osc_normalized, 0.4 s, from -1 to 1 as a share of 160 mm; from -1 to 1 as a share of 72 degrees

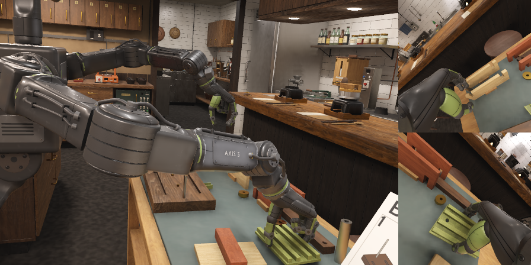R 588 -361 40, 1 0 -100, 100 5 1, 73, tips 15 2 125, 23 89 126, 6 89 125, -10 40 63, -21 39 57. L 596 118 204, 0 0 -100, -100 0 0, 36, tips 15 -21 124, 24 -73 126, 6 -73 125, -10 -40 66, -21 -39 59. Base. Camera 179 -949 422, 29 93 -22, 96 -29 7

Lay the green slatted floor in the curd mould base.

[-0.084, 0.165, 0.520, 0.000, 0.000, 0.000, -0.21, 0.000, 0.000, 0.000, 0.000, 0.000, 0.000, 0.000, 0.000, 0.000, 0.001, 0.000, -0.017, -0.002, -0.004, -0.011, 0.000, 0.000, 0.000, 0.000, 0.000, 0.000, 0.25, 0.000, 0.000, 0.000, 0.000, 0.000, 0.000, 0.000, 0.000, 0.000, 0.000, 0.000, 0.000, 0.000, 0.000, 0.000, 0.000, 0.000, 0.000]
